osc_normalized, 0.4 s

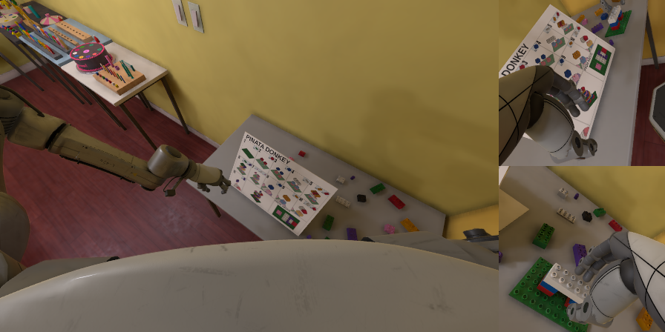R 113 -362 97, 0 0 -100, 71 -70 0, 44, tips 14 23 134, 26 85 137, 8 83 138, -11 44 71. L 395 108 198, 0 0 -100, 0 100 0, 42, tips 14 -22 134, 26 -80 135, 7 -80 135, -11 -43 71. Base. Camera 120 -7 850, 50 -3 -87, -7 -100 0

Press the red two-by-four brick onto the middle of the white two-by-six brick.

[0.388, -0.315, 0.128, -0.007, -0.003, -0.126, 0.26, 0.000, 0.000, 0.000, -0.003, -0.040, -0.008, -0.004, -0.032, -0.017, 0.000, 0.000, 0.000, -0.003, 0.002, 0.001, 0.000, 0.000, 0.000, 0.18, 0.000, 0.000, 0.000, 0.000, 0.000, 0.000, 0.000, 0.000, 0.000, 0.000, 0.000, 0.000, 0.000, 0.000, 0.000]
